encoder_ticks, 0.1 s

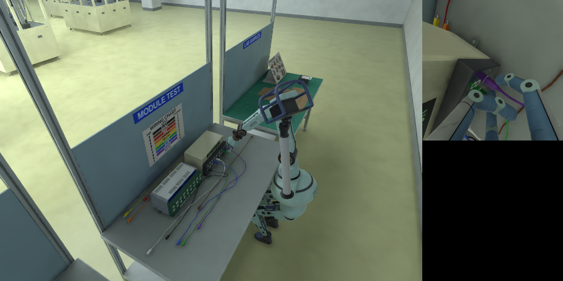R joints -5 -1 131 -18 12 -158, 430 25 66, 46 -1 -89, -89 1 -46, 26, tips 0 29 102, 18 4 144, -15 6 144. Torso joints 130. Base. Camera -255 1433 1350, 41 -68 -61, -86 -50 -1
1992,2038,3533,1843,2186,253,26,0,29,102,18,4,144,-15,6,144,130,0,0,2048

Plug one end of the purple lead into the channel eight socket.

1991,2041,3531,1830,2185,268,25,0,28,103,17,4,144,-15,-2,146,130,0,0,2048
